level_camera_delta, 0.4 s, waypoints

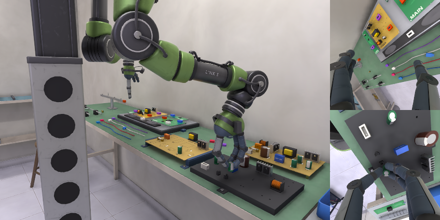R 193 272 596, 9 100 2, 93 -9 35, 6, tips 0 -12 145, 12 8 146, -12 13 147. L -184 119 1264, 9 84 54, -14 55 -83, 126, tips 0 75 145, 12 -74 147, -12 -74 147. Base. Camera 342, 0 19 98, 100 -1 0

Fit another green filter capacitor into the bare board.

R475499545505540502494t500509496i500494498m500490496 L500500501 B500500500
